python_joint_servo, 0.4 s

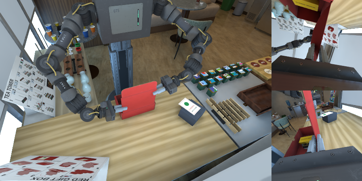R joints 66 41 -100 70 -7 57 -128, 569 -164 124, -4 98 -21, 100 4 1, 6. L joints 62 34 -81 87 -21 28 55, 562 18 188, 4 -97 -23, 100 4 0, 16. Torso joints 785. Base. Camera 1025 -266 787, -63 23 -74, 34 94 1
right.servo_j([1.145, 0.715, -1.749, 1.222, -0.129, 0.990, -2.229])
right.gripper.move(0.006)
left.servo_j([1.076, 0.594, -1.418, 1.524, -0.363, 0.486, 0.963])
left.gripper.move(0.016)
torso.move(0.785)
base.move(0.000, 0.000, 0.000)

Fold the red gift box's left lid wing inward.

right.servo_j([1.145, 0.711, -1.756, 1.216, -0.132, 0.988, -2.232])
right.gripper.move(0.000)
left.servo_j([1.080, 0.583, -1.420, 1.505, -0.367, 0.496, 0.960])
left.gripper.move(0.000)
